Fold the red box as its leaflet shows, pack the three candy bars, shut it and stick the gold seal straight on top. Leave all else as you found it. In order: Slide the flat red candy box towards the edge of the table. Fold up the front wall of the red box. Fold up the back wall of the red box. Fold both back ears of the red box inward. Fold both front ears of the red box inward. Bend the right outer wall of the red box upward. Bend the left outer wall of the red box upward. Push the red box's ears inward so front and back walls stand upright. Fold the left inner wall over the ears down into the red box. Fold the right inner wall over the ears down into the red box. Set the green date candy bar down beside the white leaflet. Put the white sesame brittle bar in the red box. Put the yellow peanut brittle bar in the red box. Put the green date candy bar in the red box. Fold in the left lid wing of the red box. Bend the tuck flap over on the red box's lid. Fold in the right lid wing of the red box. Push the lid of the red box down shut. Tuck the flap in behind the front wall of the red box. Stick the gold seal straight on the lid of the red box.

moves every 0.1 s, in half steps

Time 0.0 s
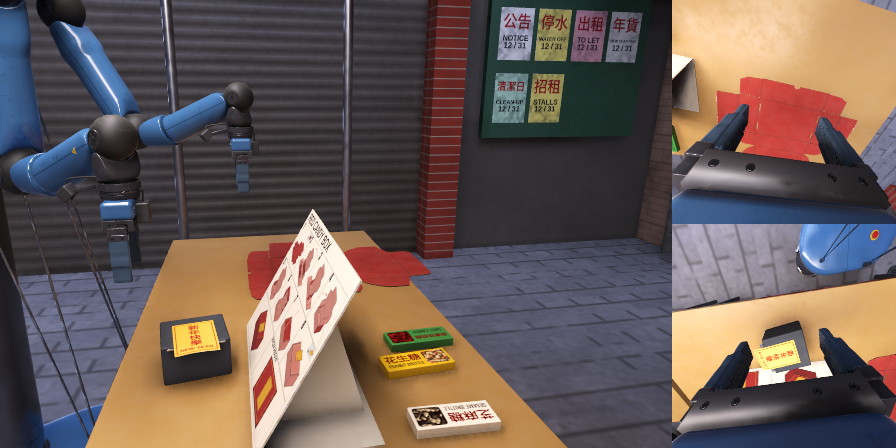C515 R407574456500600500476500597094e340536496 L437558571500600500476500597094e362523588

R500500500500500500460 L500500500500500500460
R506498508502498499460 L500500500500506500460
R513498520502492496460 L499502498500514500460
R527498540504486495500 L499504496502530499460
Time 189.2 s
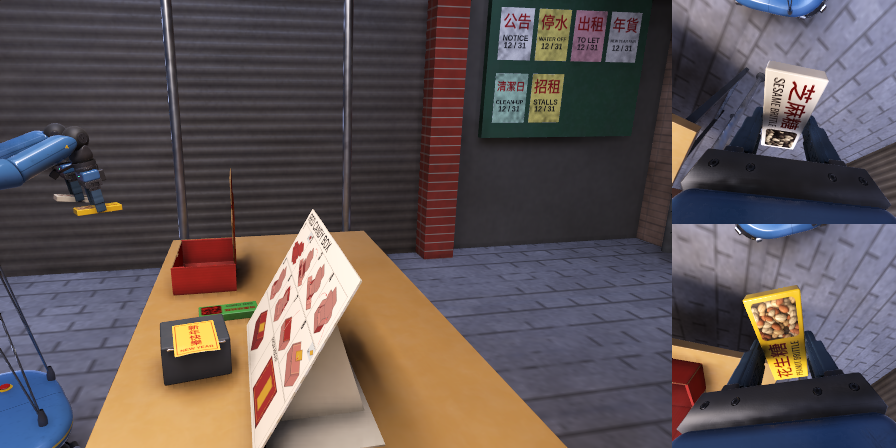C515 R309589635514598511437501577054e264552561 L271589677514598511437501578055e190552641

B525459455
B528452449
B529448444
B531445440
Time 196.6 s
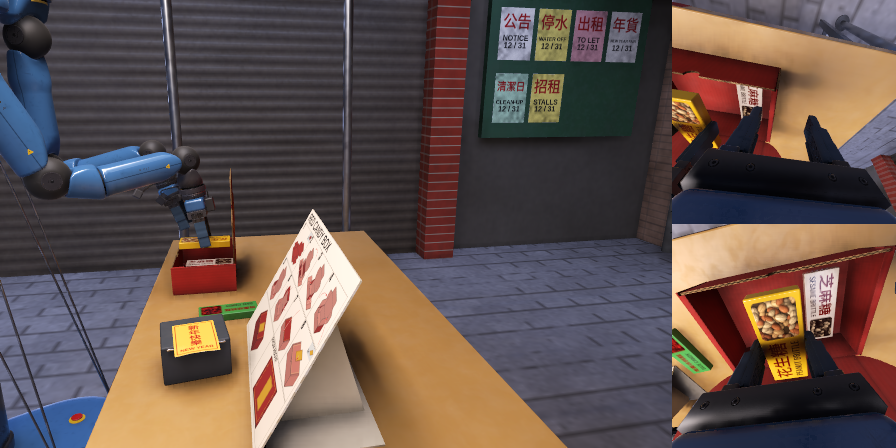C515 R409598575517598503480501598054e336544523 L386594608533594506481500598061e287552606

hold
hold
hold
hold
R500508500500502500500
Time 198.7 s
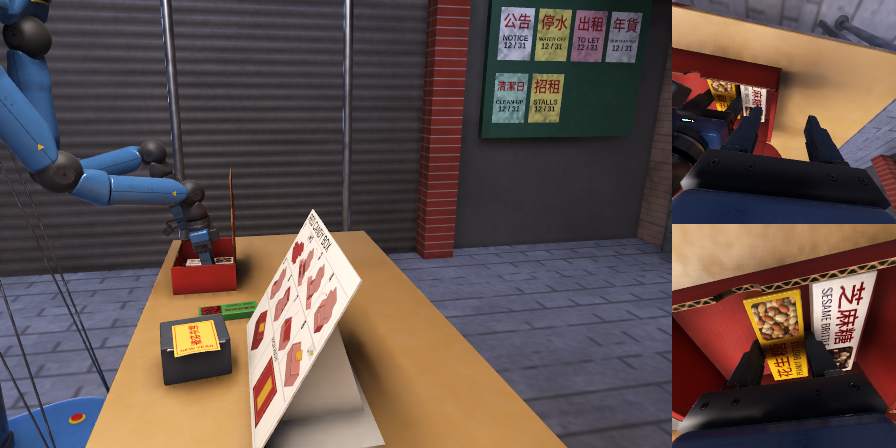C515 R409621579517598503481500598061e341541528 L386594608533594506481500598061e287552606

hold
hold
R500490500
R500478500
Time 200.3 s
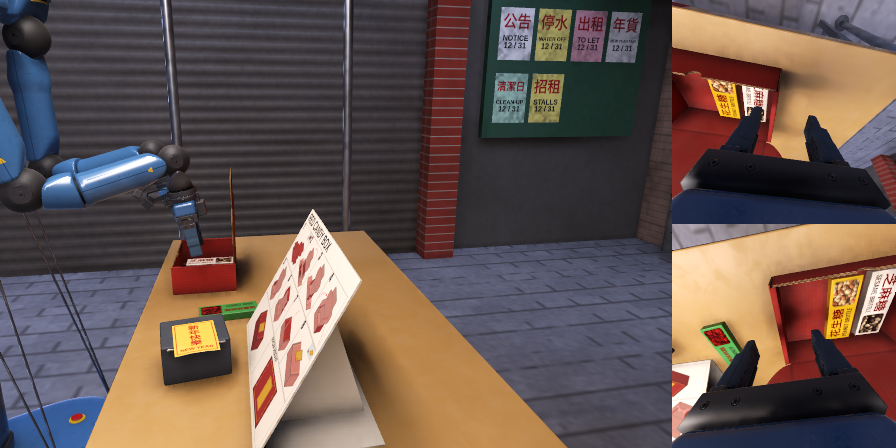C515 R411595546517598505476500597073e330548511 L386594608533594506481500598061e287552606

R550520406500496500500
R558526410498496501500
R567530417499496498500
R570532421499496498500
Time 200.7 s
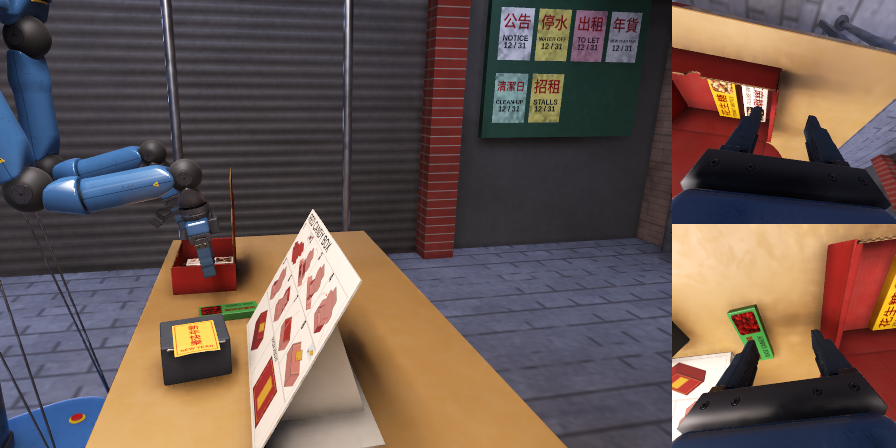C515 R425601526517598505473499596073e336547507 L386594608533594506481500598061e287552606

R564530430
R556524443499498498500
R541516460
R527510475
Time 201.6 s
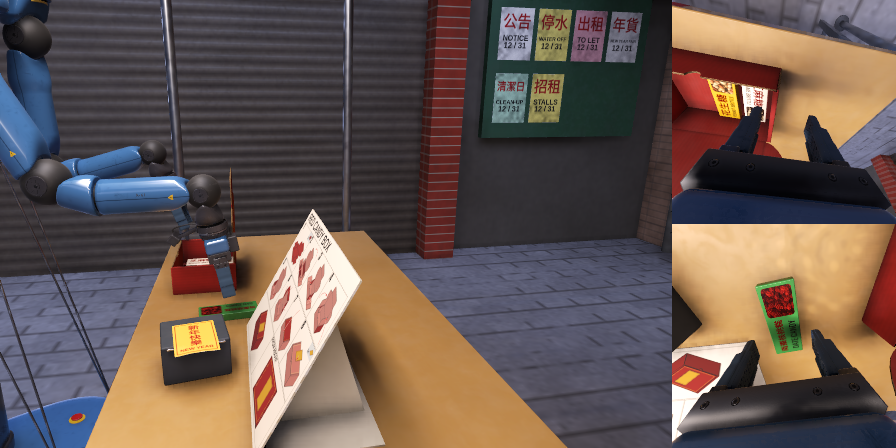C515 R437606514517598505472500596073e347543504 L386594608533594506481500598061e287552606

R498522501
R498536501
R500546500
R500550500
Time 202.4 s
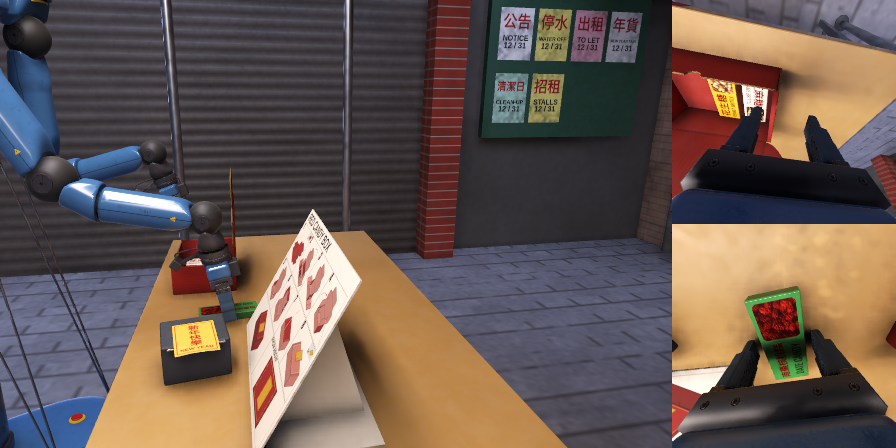C515 R437622514517598505472500596073e350541504 L386594608533594506481500598061e287552606

hold
R500498500500500500497
hold
hold
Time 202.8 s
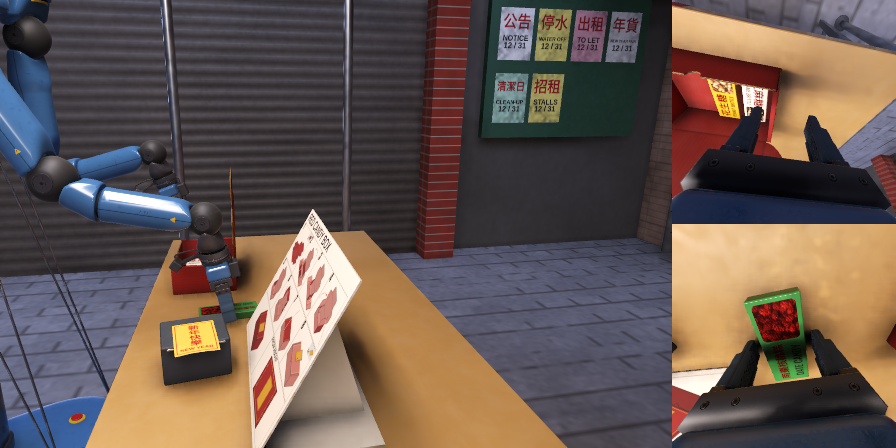C515 R436622514516598505472500596070e350541504 L386594608533594506481500598061e287552606

R500500500500500500497
hold
R500498500500500500497
hold
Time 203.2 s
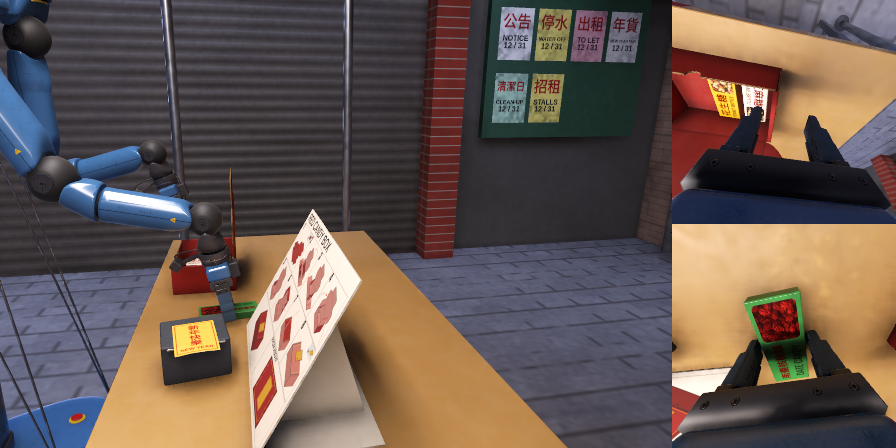C515 R437622514516598505472499596064e351541504 L386594608533594506481500598061e287552606

R500500500500500500497
hold
R500500500499500498497
hold
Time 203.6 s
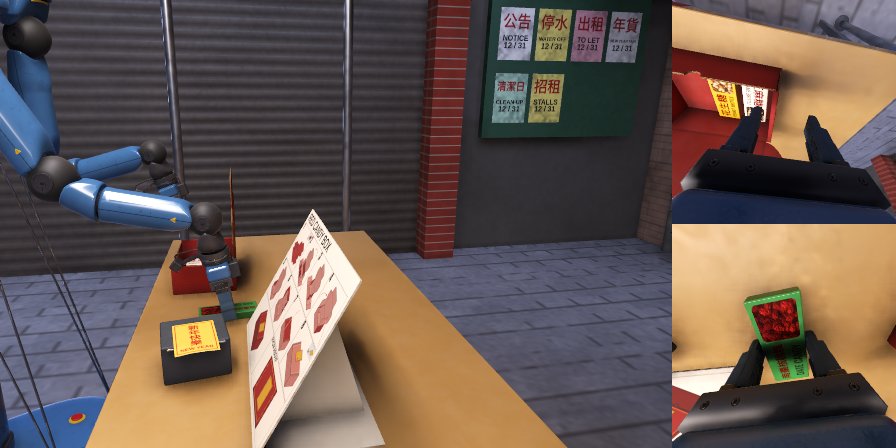C515 R437622514517598505472500596058e350541504 L386594608533594506481500598061e287552606

R497498499500500500497
hold
R498500501500500500497
hold
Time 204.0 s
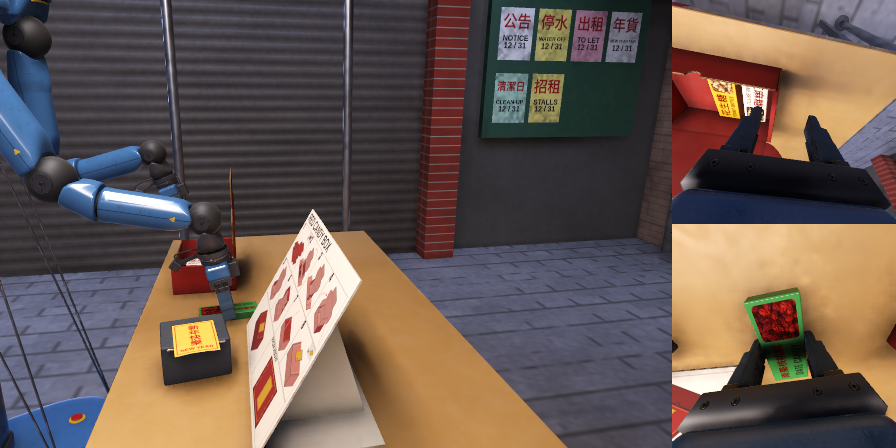C515 R436622514517598505472500596055e350541504 L386594608533594506481500598061e287552606

R500502500500500500497
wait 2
R500494500
R500484500
R498468501
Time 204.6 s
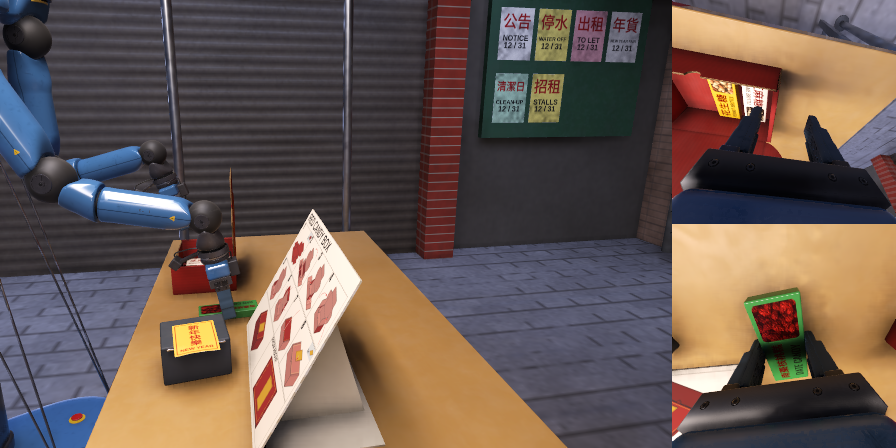C515 R436620514517598505472500596054e349542504 L386594608533594506481500598061e287552606

R492456506
R480446513
R466440521500502500500
R447440533
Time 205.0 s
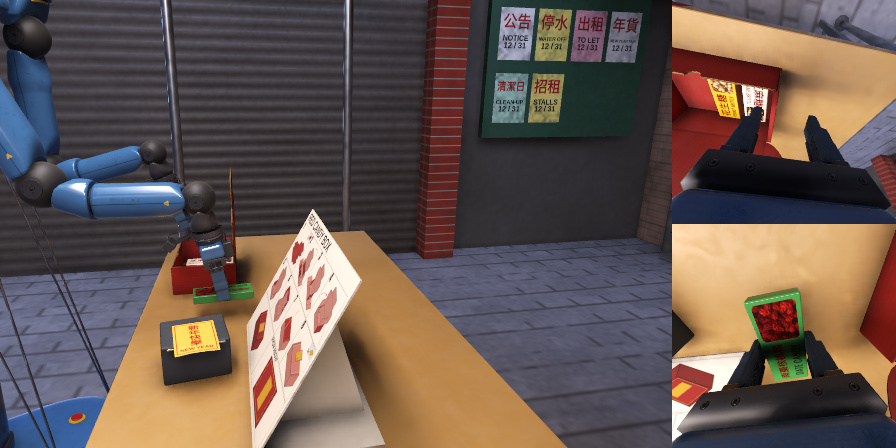C515 R432609517517598505472500596054e343545504 L386594608533594506481500598061e287552606

R434444545500504500500
R428448551
R430454557501504502500
R442468568501506502500
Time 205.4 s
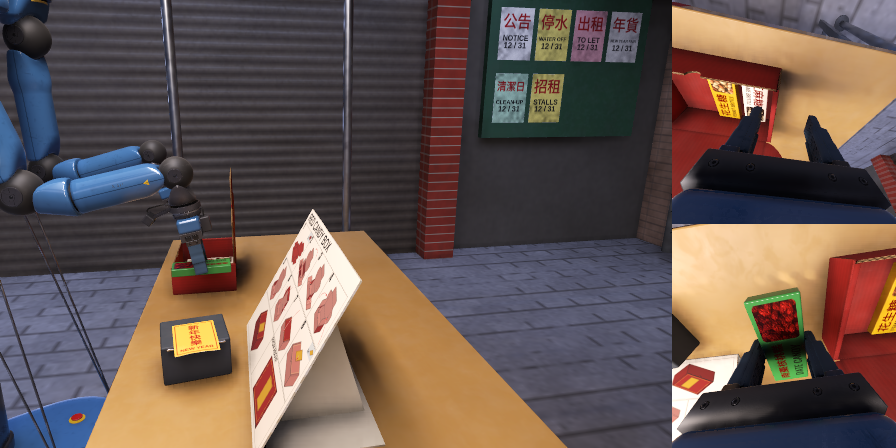C515 R417597528517598505475500597054e330549506 L386594608533594506481500598061e287552606

R459482578
R479496591498504501500
R492508599498506501500
R499512595501504502500
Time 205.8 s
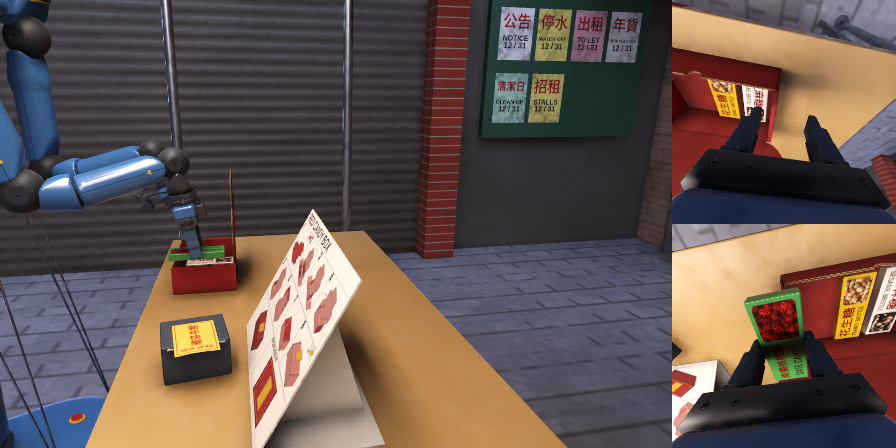C515 R411596547517598503479501598054e330548511 L386594608533594507481500598061e287552606

R500512579503502501500
R502508557502502499500
R500504536
R500500517
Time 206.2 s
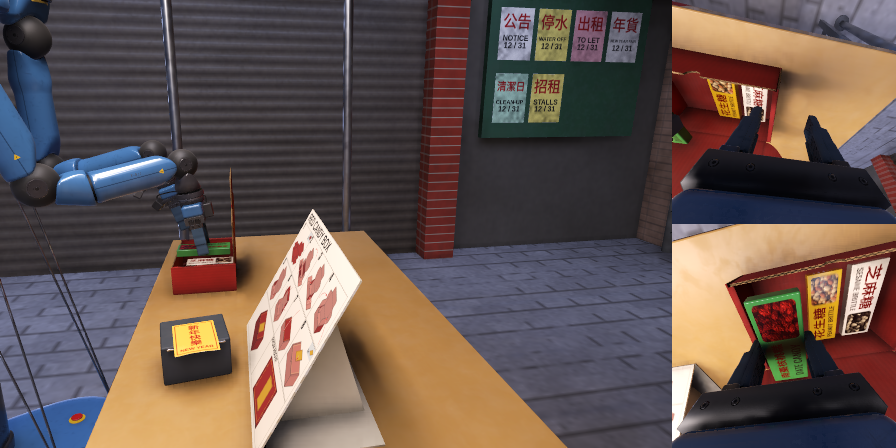C515 R411598561517598503481501598054e334546516 L386594608533594506481500598061e287552606

hold
hold
hold
hold
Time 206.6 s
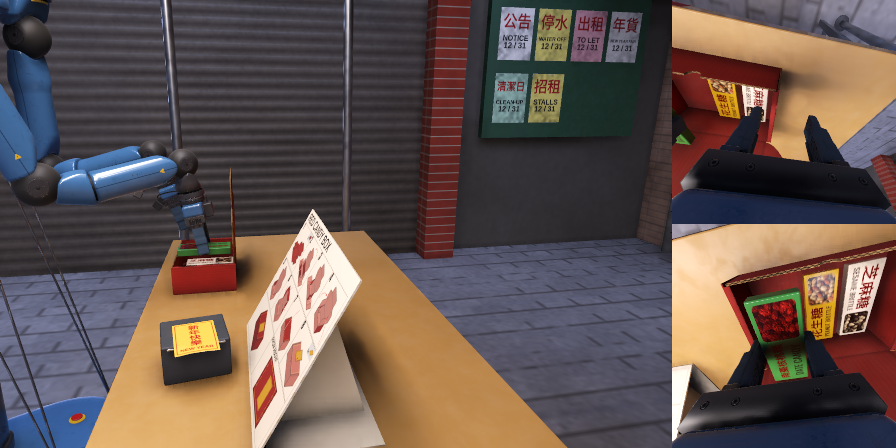C515 R412598561517598503480500598054e334546517 L386594608533594506481500598061e287552606

R500508500
R499520503
R501536504
R502552503
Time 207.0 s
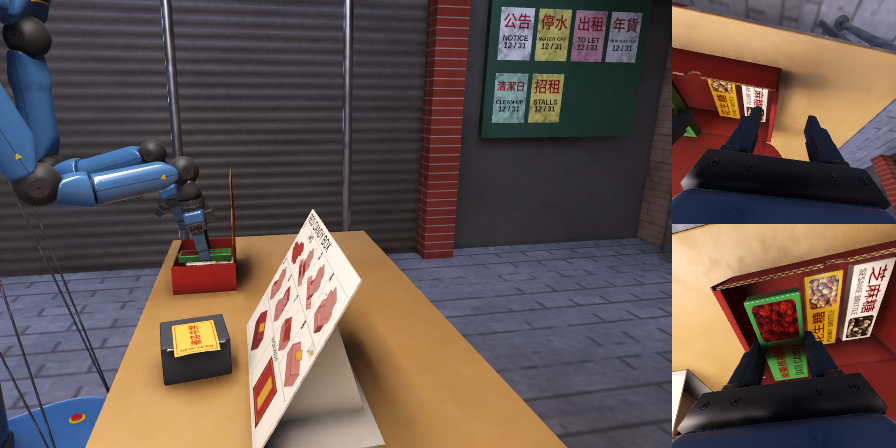C515 R412605562517598503480500598054e334546517 L386594608533594506481500598061e287552606

R504562502
R504566502
R503556501
R503542501
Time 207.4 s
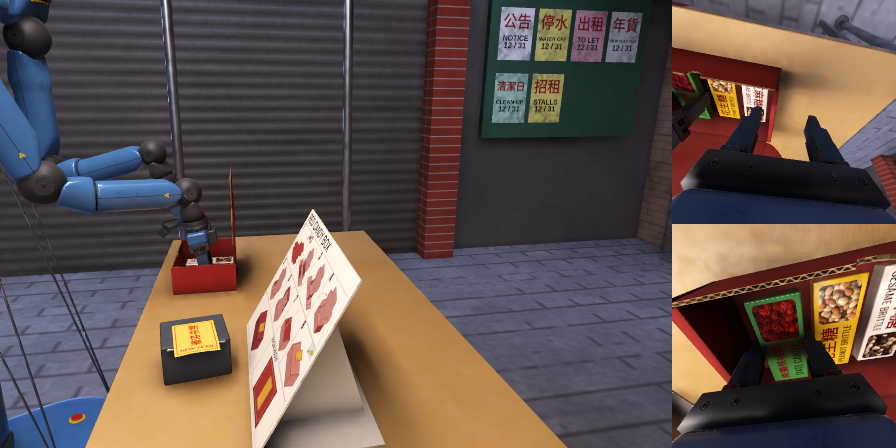C515 R413618562517599503480500598054e336546518 L386594608533594506481500598061e287552606

R503526501
R500514500500500500506
R497506499
hold
hold
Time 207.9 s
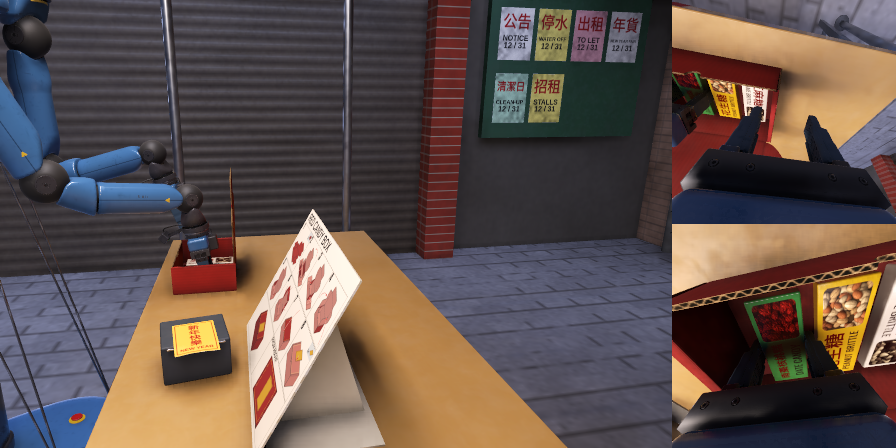C515 R413621562517598503480500598054e337545519 L386594608533594506481500598061e287552606

hold
hold
hold
R500500500
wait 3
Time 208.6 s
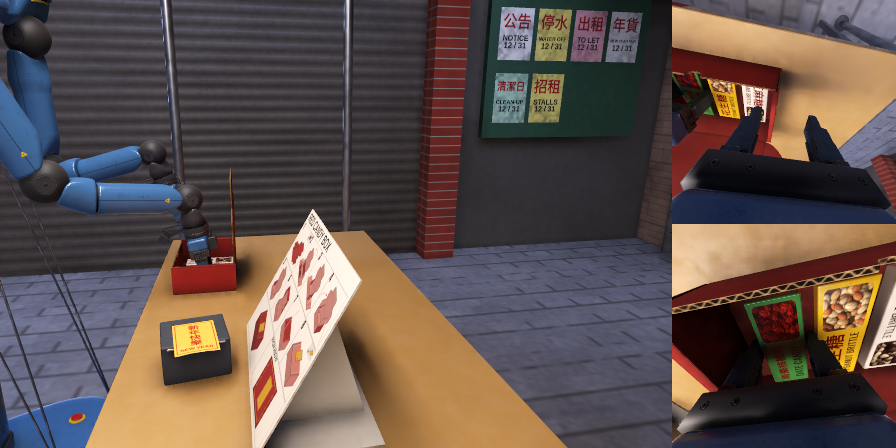C515 R413621562517599503480500598060e337545519 L386594608533594506481500598061e287552606

R500488500 L504494507499508498483
R500474500 L509488513498518497500
R500456500 L518480524497532495500
R500440500 L525472534496544493500
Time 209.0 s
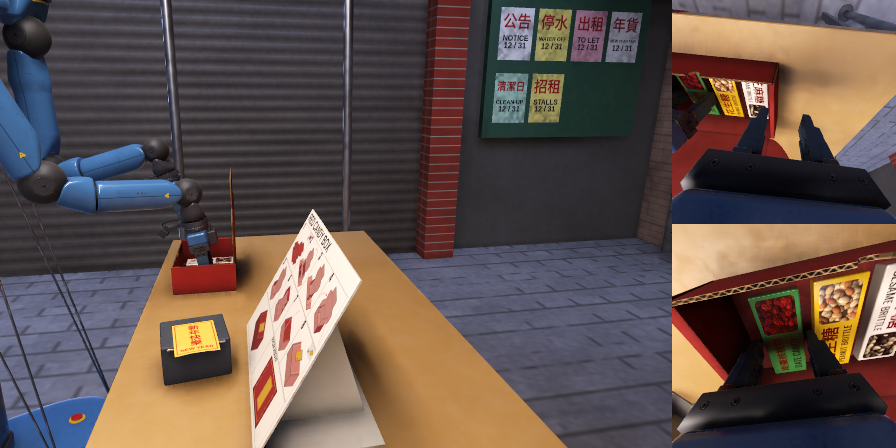C515 R413616562517598503480500598060e336546518 L388592611536593500495502600044e289552606

R499424503 L529466543496556493500
R499414506499496498500 L534462550496566491500
R500408514495482496500 L536458550496570491500
R498404526491470494500 L535458549494568492500
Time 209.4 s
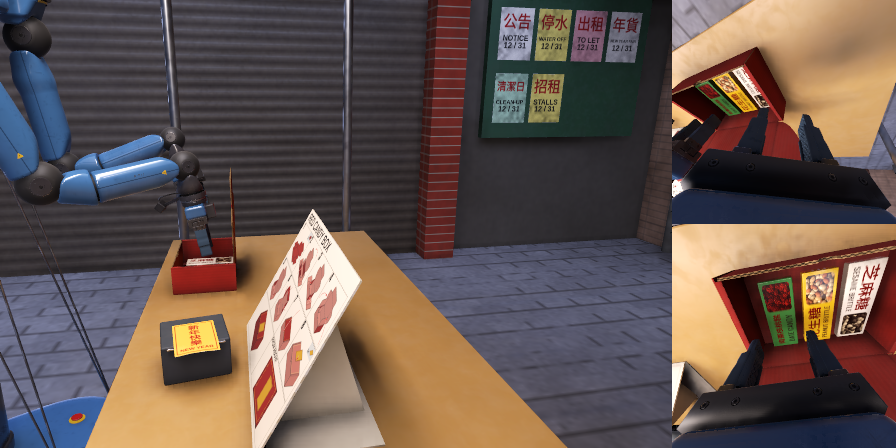C515 R412597564519598503474502597060e335546518 L395584621537591479542504591044e300551610

R496400541488454489500 L535458549494568492500
R492398553483440485500 L538458542496568491500
R491396559479434483500 L547460524496568491500
R492394563481430482500 L557460505494566492500
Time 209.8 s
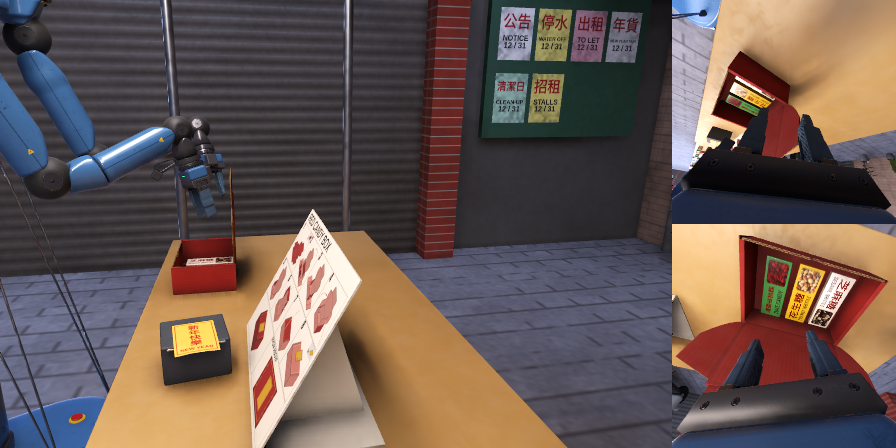C515 R411574574528596501438517577060e337544525 L404575630526587458582503558044e319545621

R493396565481430482500 L560464489496558493500
R496400563478428481500 L558470478498548494500
R509416559478428481500 L543478478499534496500
R524438554478432481500 L529486485498520497500
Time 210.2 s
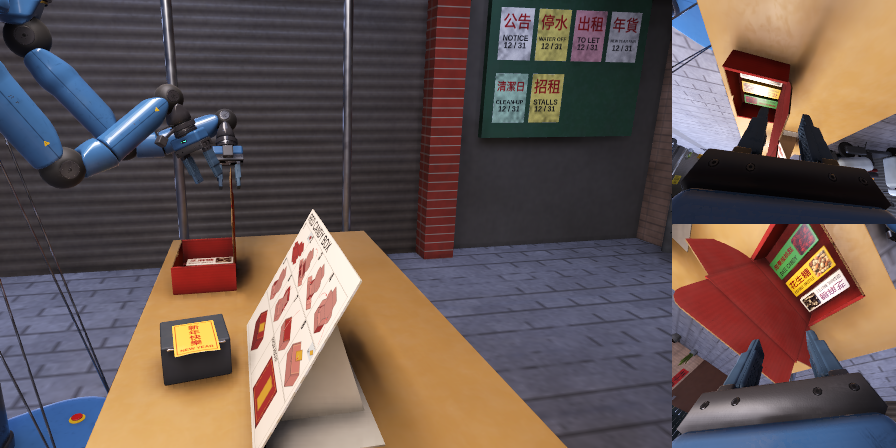C515 R411553588540591505412537530060e340539535 L416568626512585449597501524044e337534626

R540464541479440483500 L513494491499510498500
R549488530480448485500
R544504519485462488500
R533508509492478491500
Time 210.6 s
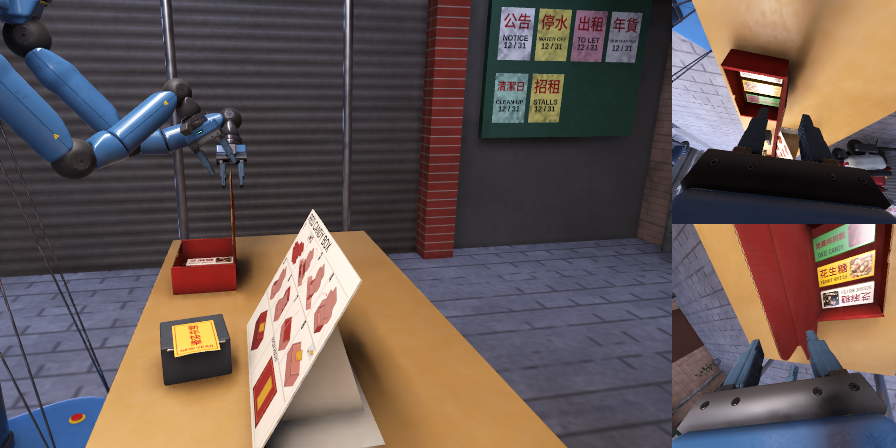C515 R420549596548588509413548488060e344535539 L418567625510585448598500519044e339533627

R518506502497490495500
hold
L498498501
hold
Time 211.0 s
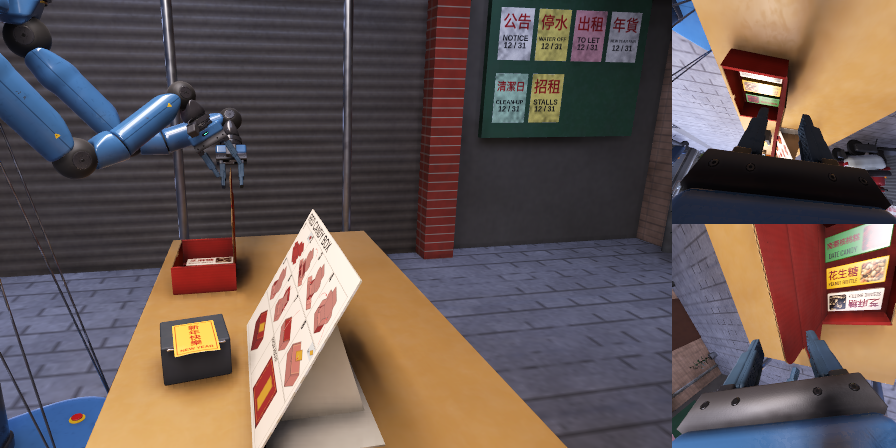C515 R423550596549587510415550483060e345535539 L418567625510585448598500520044e339533627

hold
hold
R500508500 L502506496
R499518498 L502512492
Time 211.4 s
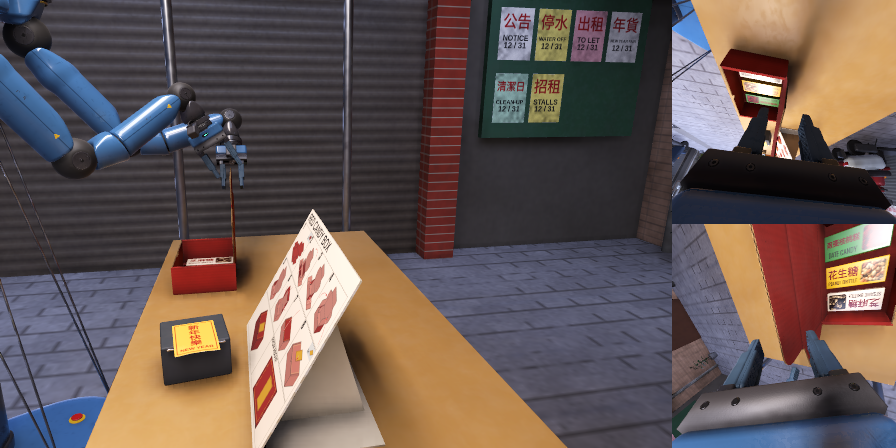C515 R423551596549587510415550484060e344535538 L418568625510585448598500520044e339533627

R497526499 L502520484
R497530499 L504528481
R497528499 L503532479
R496522498 L503532479
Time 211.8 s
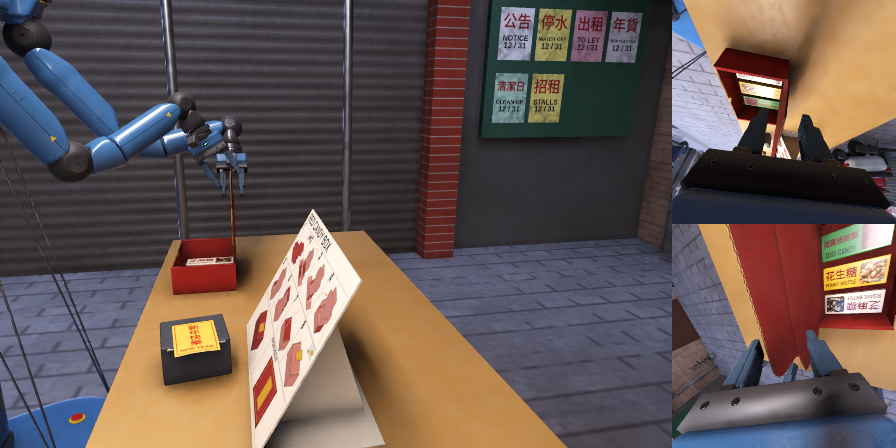C515 R422557596549587510415550484060e343536537 L419575621510585448598500519044e338534625

R497512499 L502524484
L501514490
L501506494
hold
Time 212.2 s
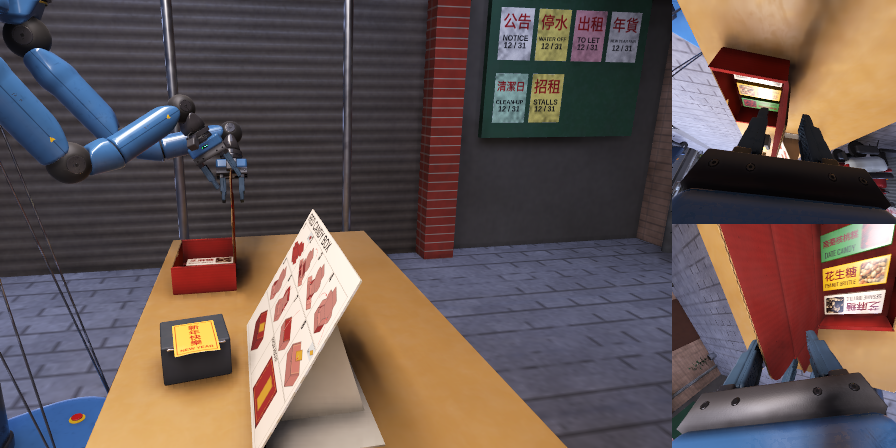C515 R422558596549587510415550484060e342537536 L419578619510585448598500520044e338534623

L500500500501502497500
L500498500501502497460
L498498501500500500460
L500498500500500500460
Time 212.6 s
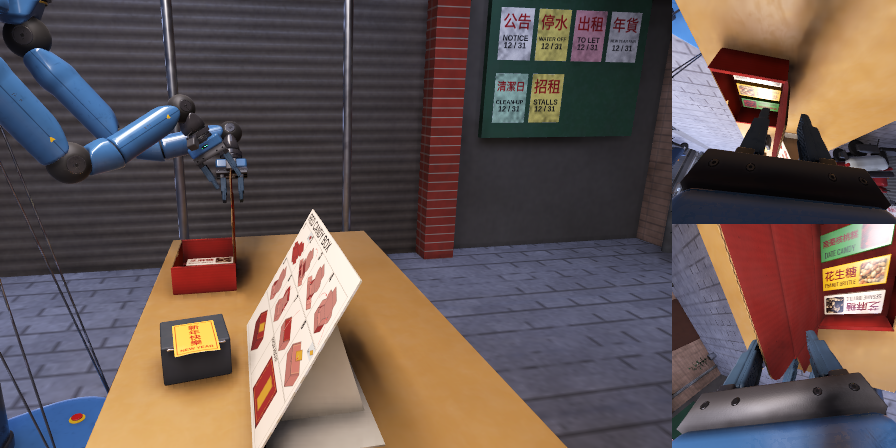C515 R422558596549587510415550484060e342537536 L419578619511585448598499519033e338534623

L500500500500500500460
hold
hold
hold
hold
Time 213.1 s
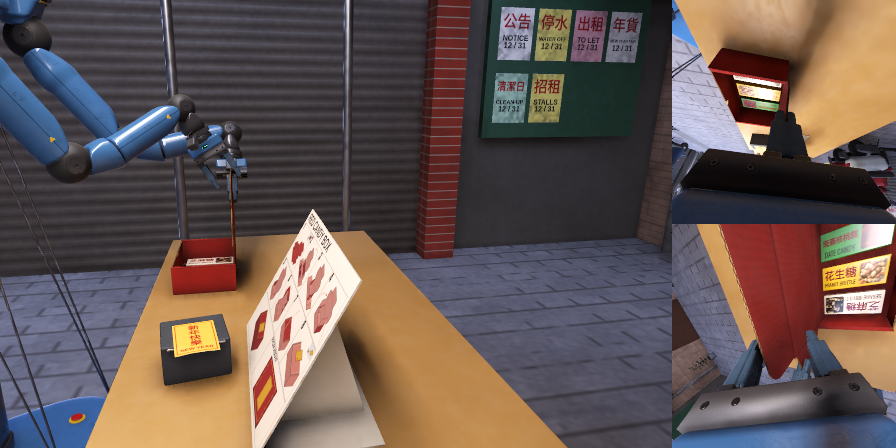C515 R422558596549587510415550484060e342537536 L419578619511585448598499519002e338534623

R492496498 L499498498
R483494497
R475494495499500498500
R468498492499500496500
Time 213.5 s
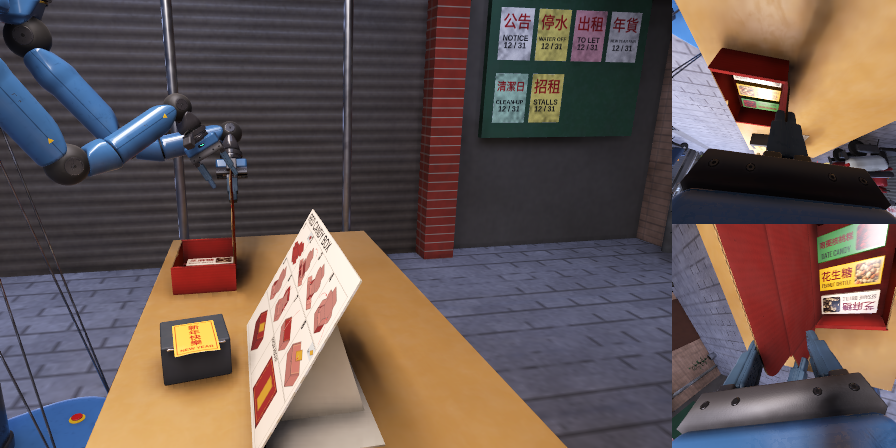C515 R419557595549586509415550483061e340538536 L419578619511585448598499519002e337535623

R461504492502500492500
R458512492504502488500
R461524492503500483500
R465534495504500481500
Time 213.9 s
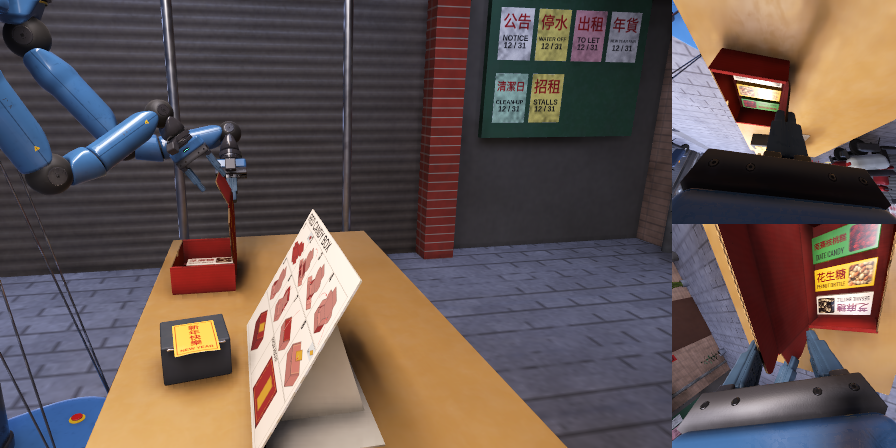C515 R411560594558581511420559485061e331544530 L419578619511585448598498518002e337535623

R471542496503500479500
R478548496503498479500
R488554496504498481500
R497554499504500485500
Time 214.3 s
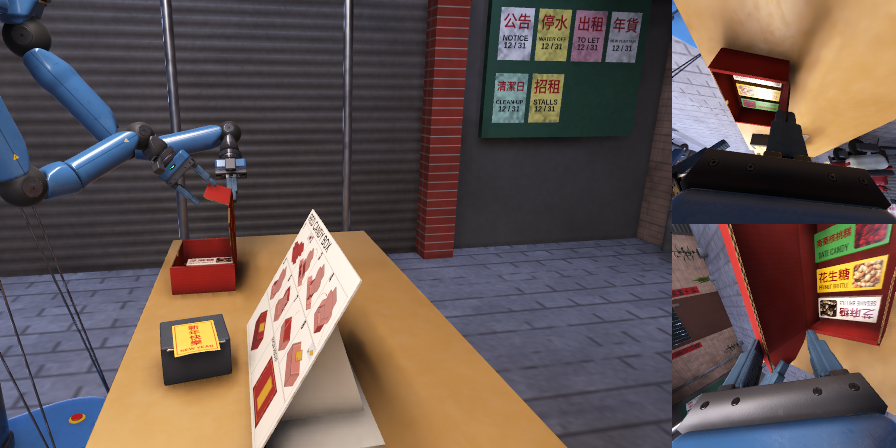C515 R406568593571569514432572487061e322548521 L419578619511585448598498519002e337535623

R504550499502500489500
R508544502500500493500 L498498501499500503500
R511534502501500497500
R510524501
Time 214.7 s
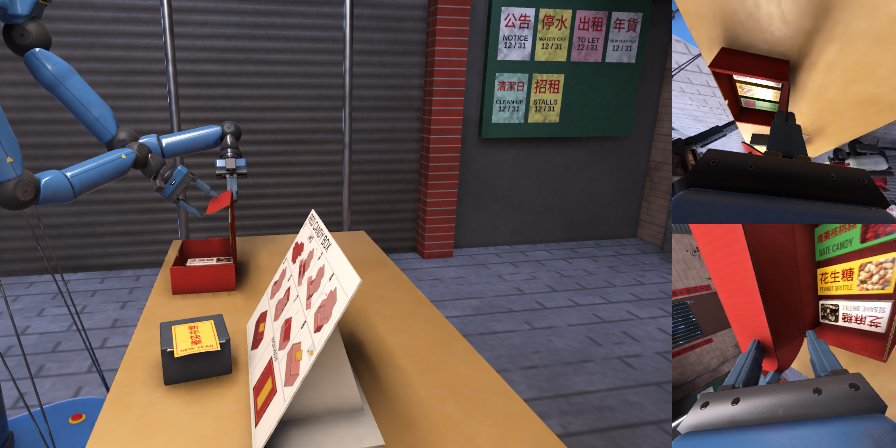C515 R408577593575564515437577488061e320549518 L419578619511585448598499519002e337535623

R504512499
R499500498
R492482498499502506500
R488466496497502509500
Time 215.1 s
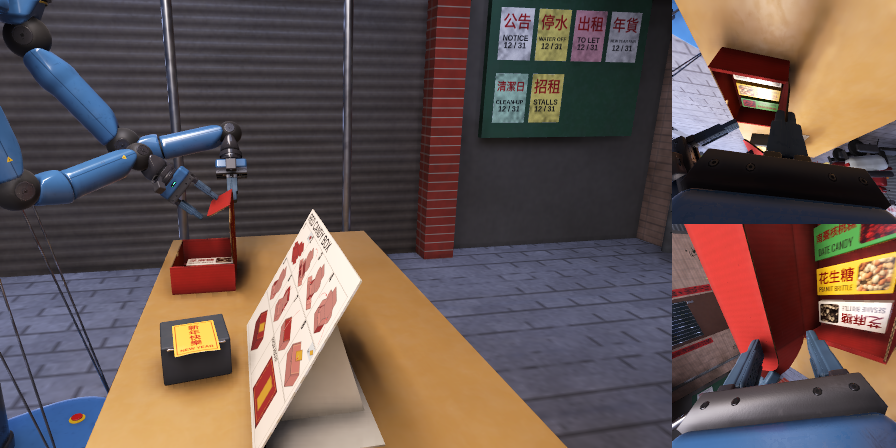C515 R407576593575565514436576488061e320549519 L419578619511585448598499519002e337535623

R492454498497500514500
R500450500497500517500
R511452502496500519500
R516454502498500518500
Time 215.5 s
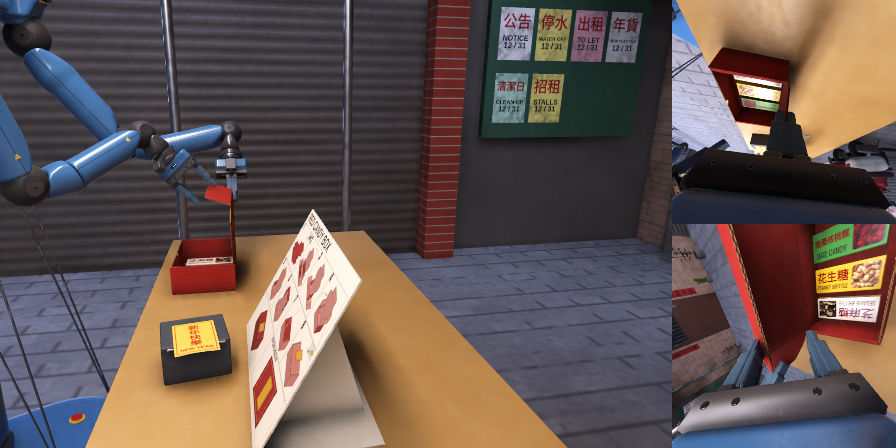C515 R407566593566574513428568486060e324547523 L419578619511585448598499519002e337535623

R504466492499500513500
R491476480497500507500
R485476457497500507500
R485472435500500507500
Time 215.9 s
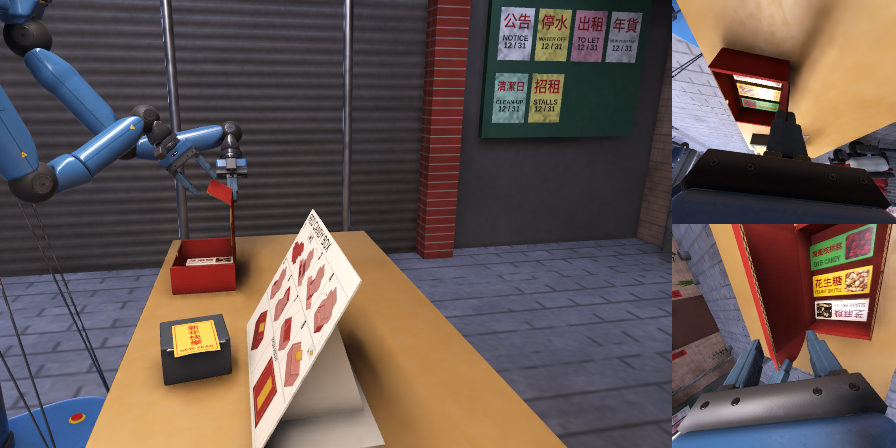C515 R407559588560579512423562485060e326547524 L419578619510585448598500519002e338534623

R492476413499500506500
R501482398498500504500
R510490390499500503500
R519498388501500504483
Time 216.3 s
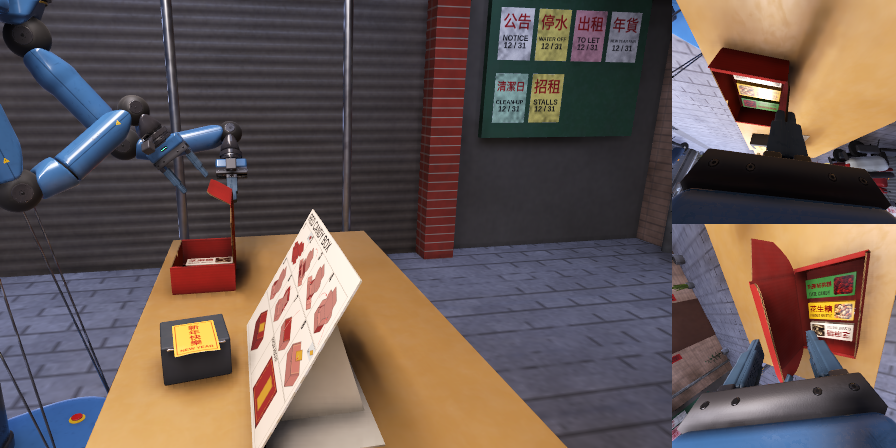C515 R406555567558581512421559485060e323550514 L419578619510585448598499519002e338534623

R528508392504500509500
R536514399510496518500
R543522411518492531500
R551530422523490542500
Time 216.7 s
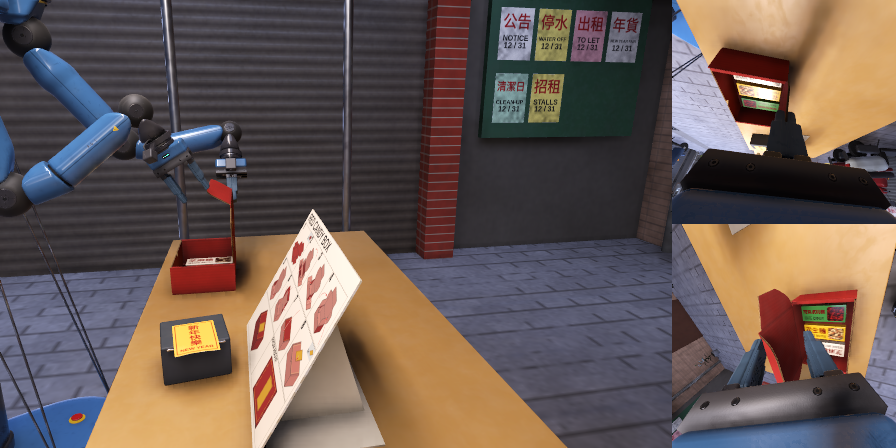C515 R414558545545587521413548486047e325550507 L419577619511585448598499519002e338534623

R559534441529488550500
R564532459531488554500 L502500499
R563526479528488549500
R557518498525490541500
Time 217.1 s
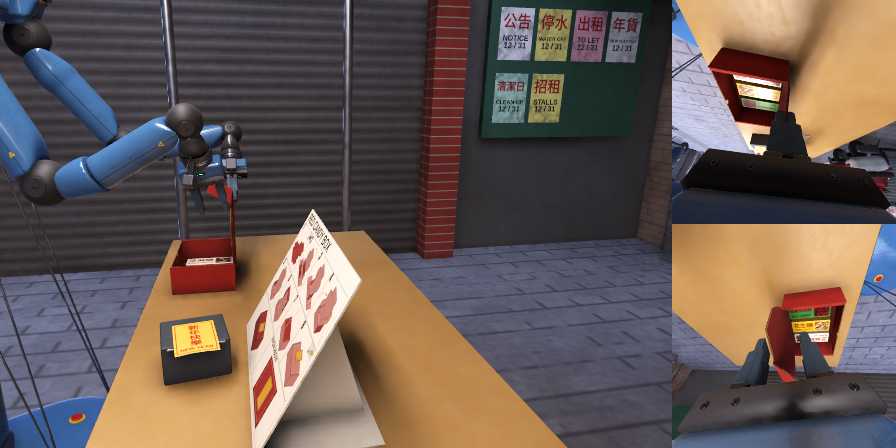C515 R428566535507590543402515484043e349542504 L419578619510585448598499519002e338534623

R542510508518494531500
R527506511511496519500
R513504508506498508500
R502500503501500502500
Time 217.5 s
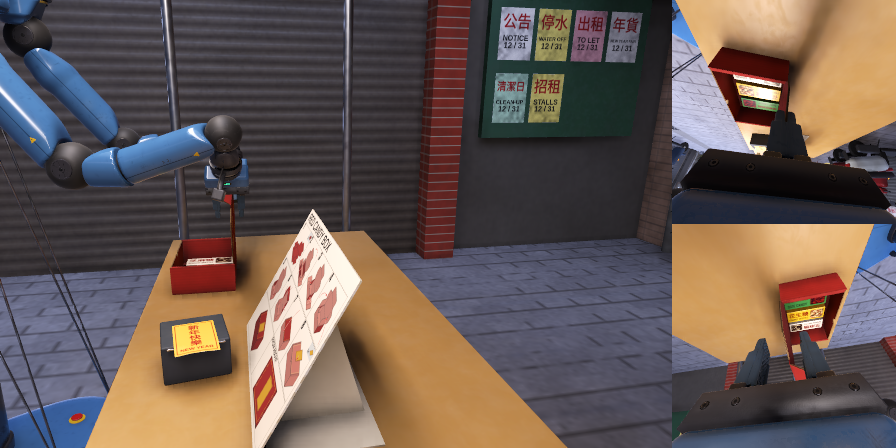C515 R435567537490585552402500481043e362534502 L419578619510585448598499519002e338534623

R498500501
hold
hold
R499504503
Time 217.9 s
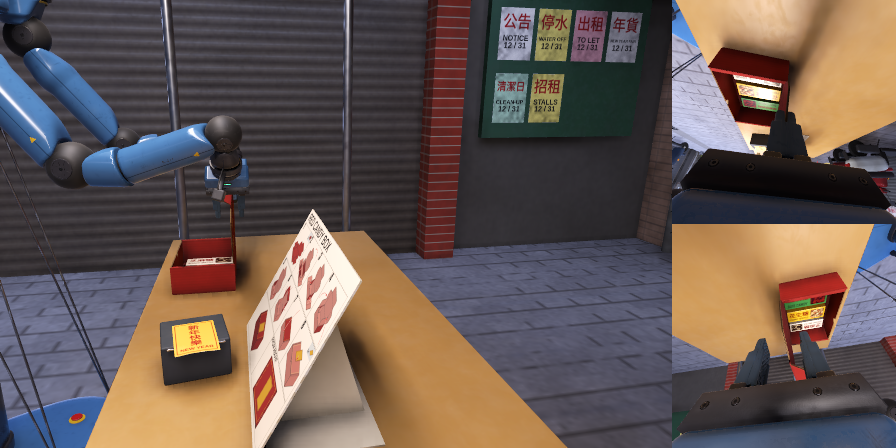C515 R435567537490585552402500481043e362534503 L419578619511585448598499519002e338534623

R497510507
R496520512
R497530517
R496534519
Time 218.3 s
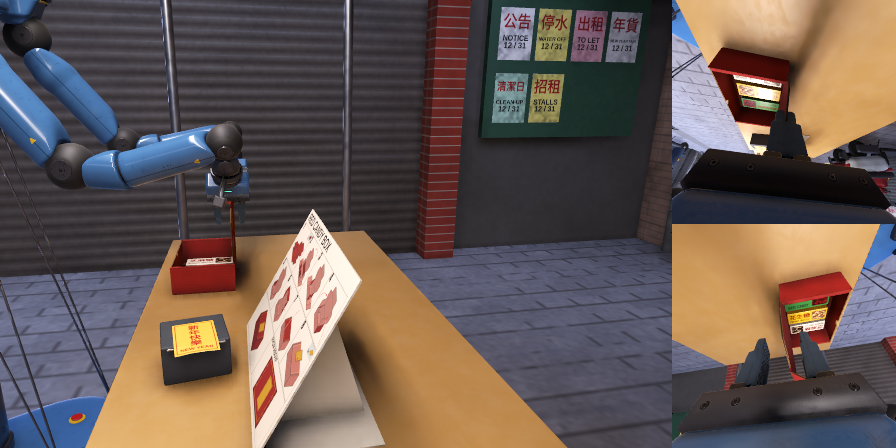C515 R434573540490585552402500481043e361534504 L419578619511585448598499519002e338534623

R495532518
R495524513
R498514508
R499506506
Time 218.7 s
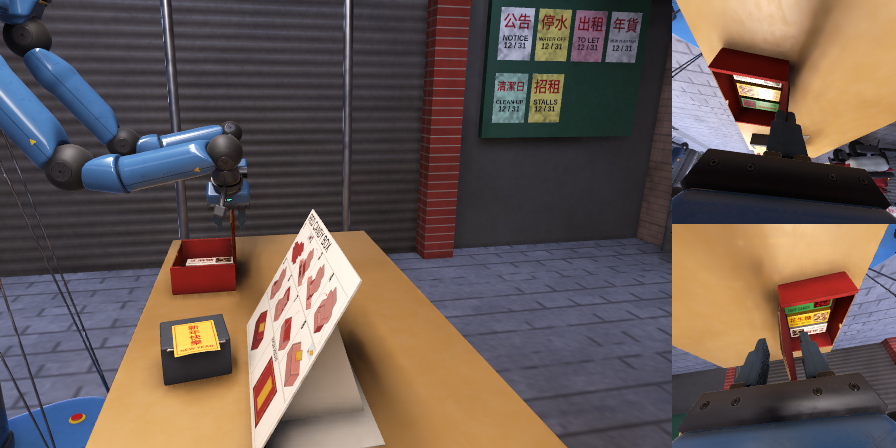C515 R434578543490585552402500481043e360535505 L419578619510585448598499519002e338534623

hold
R500500500
R499500498500500500460
R499498498500500500460
R500498500500500500460
hold
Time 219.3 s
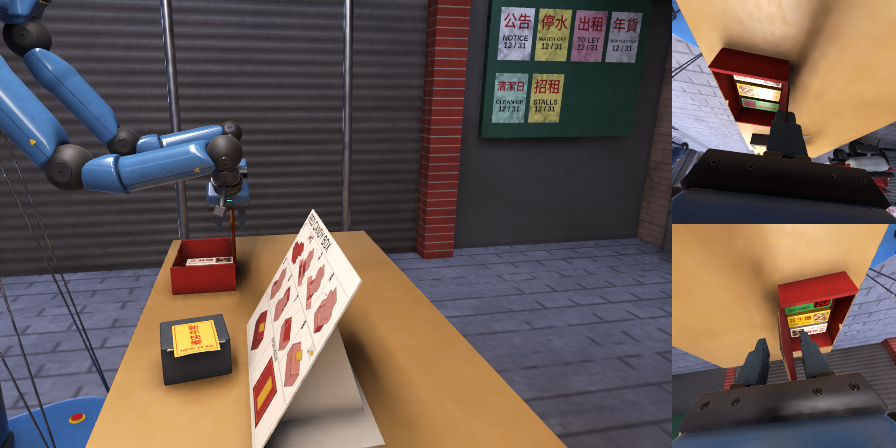C515 R434578543490585552402500481038e360535505 L419578619510585448598499519002e338534623

R500500500500500500462
hold
hold
hold
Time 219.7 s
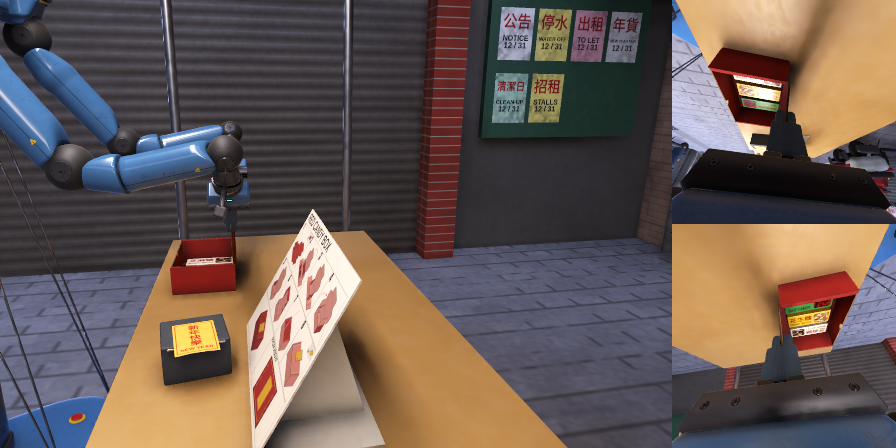C515 R434578543490585552402500481002e360535505 L419578619510585448598499519002e338534623

hold
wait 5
R497498499
hold
hold
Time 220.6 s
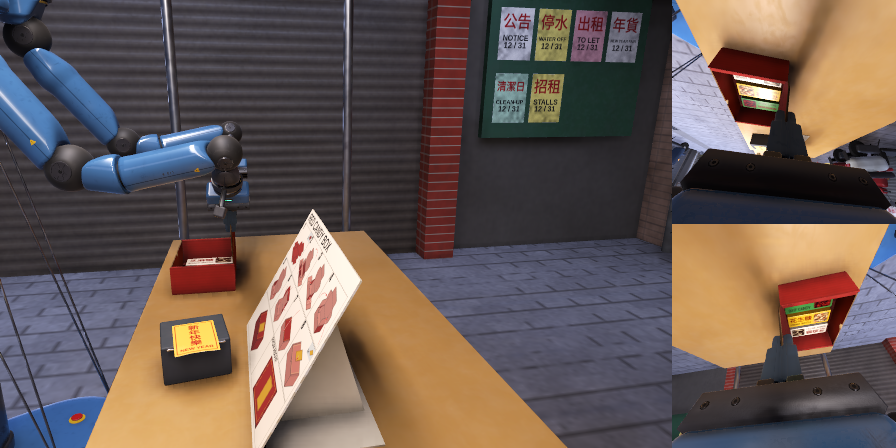C515 R434578543490585552402500481002e360535505 L419578619510585448598499519002e338534623

R494496499500512500500 L496498498500488500500
R490496499500524500500 L489498495500476500500
R483498500500540500500 L483498492500460500500
R477498501500554500500 L479500490500446500500
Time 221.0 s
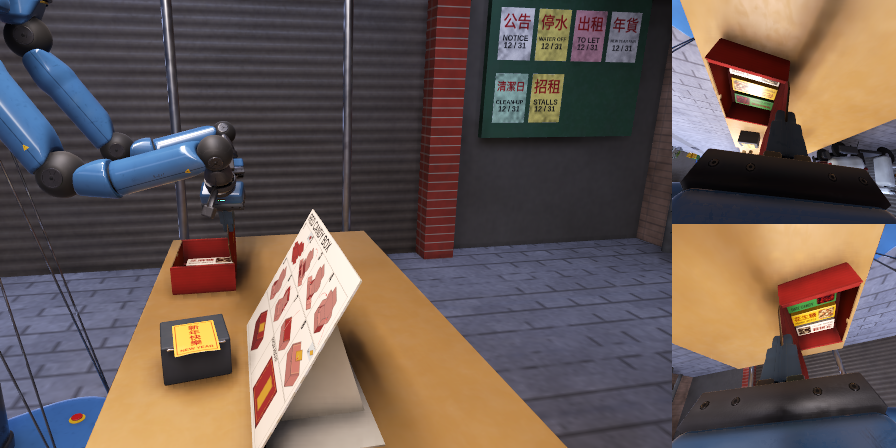C515 R432578543500585553400500499002e353540504 L418578618520585451593499536002e331539621

R472498505501566497500 L476500485499434498500
R468498507502574496500 L472500480501426497500
R466502511504578495500 L472502476498424494500
R467502515506576491500 L473506475499424491500
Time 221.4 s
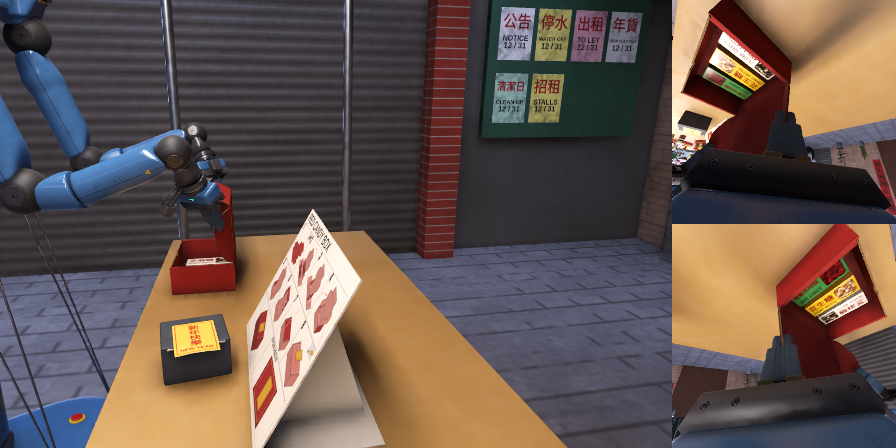C515 R425578544530584546414502552002e331549504 L412578614545583468561497579002e311548613

R465506516508574487500 L474508472497426485500
R466508518510572483500 L473510470497428481500
R466512518513566479500 L474514472494434477500
R468514517516558477500 L476516475492442474500
